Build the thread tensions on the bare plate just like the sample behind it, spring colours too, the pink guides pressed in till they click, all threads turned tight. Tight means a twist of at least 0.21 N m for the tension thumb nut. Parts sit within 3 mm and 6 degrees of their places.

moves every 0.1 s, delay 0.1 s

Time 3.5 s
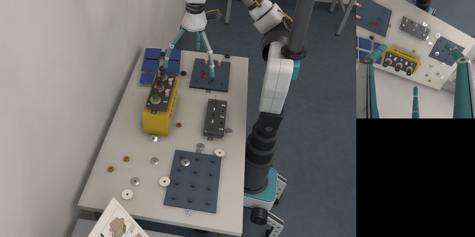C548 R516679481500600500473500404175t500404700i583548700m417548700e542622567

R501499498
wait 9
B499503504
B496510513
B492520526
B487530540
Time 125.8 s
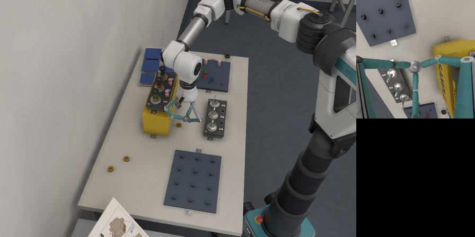C548 R517744474500600500458500591027t500480666i518510667m484510667e556644546

R548499554500550500500
R549501555500552500500t500504498i495497497m505496498
R549501555500552499500t500505498i494497497e576488532
R549501555501552499500t500506497i493496496m506496497e578489527
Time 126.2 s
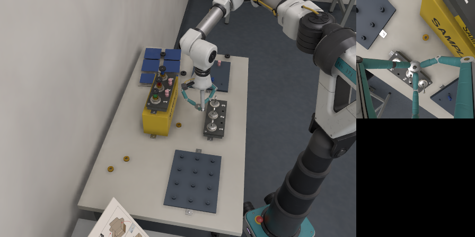C548 R532744491500600499514501599027t500480666i518509667m484509667e578641558

R548502554501551499500e580489522
R543505548501546499500e573491516
R534510537500536499500m506495497e554490509
R523512524500524500500e534495504
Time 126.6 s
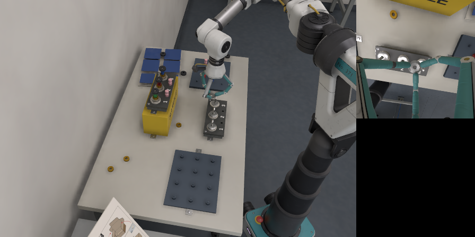C548 R545746506500600500558500581027t500480666i518509667m484510667e601638563

R512510512t500503499i495498498m503497498
hold
hold
R501499499t500504498
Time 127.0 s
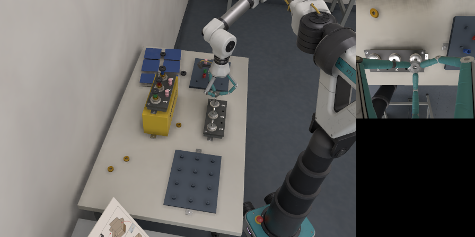C548 R547749508500600500564500577027t500479666i517509667m484509667e605637564

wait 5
R500499499
hold
hold
R502503500
R503507501i496497497
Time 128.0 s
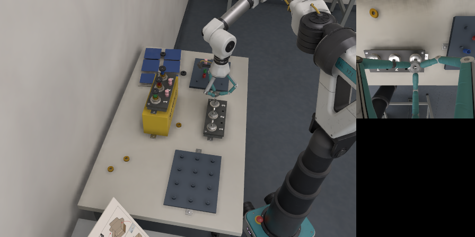C548 R546749508500600500564500577027t500480666i517510667m483509667e604637564

R503511501
R502514500
R501519499
R501525499
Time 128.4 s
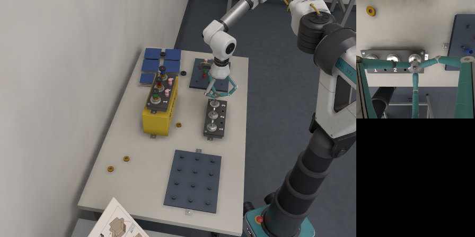C548 R547752509500600500564500577027t500480666i517509667m484509667e602637563

R501526499
R501523499
R501515499
hold
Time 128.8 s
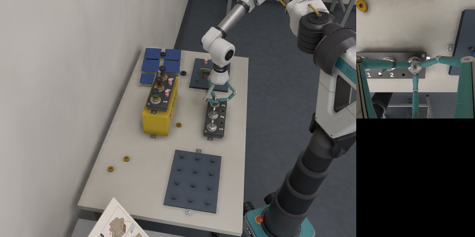C548 R547760509500600500564500577027t500480666i517509667m484509667e597638563

hold
hold
hold
R501494499
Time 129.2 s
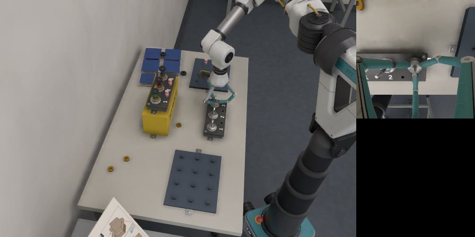C548 R547762509500600500564500577027t500480666i518509667m484509667e597638563

R501488499
R501478499
R501469499e523498503
R501463499
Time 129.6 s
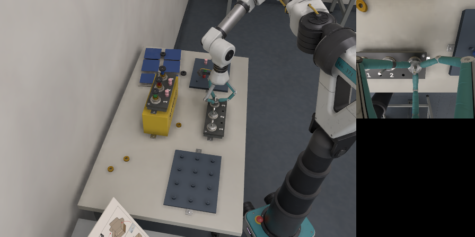C548 R547755509500600500564500577027t500480666i518509667m484509667e600637563

R499462498i496497499m503496499
R490469490
R479481482
R473498477
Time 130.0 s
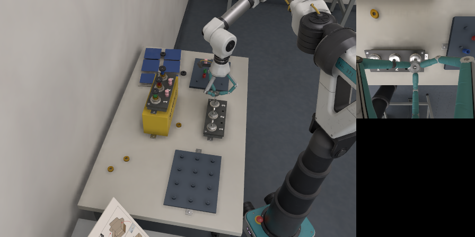C548 R544746506500600500564500577027t500479666i517509667m484509667e603637563

R473513478
R481527485
R491536491
R498537497
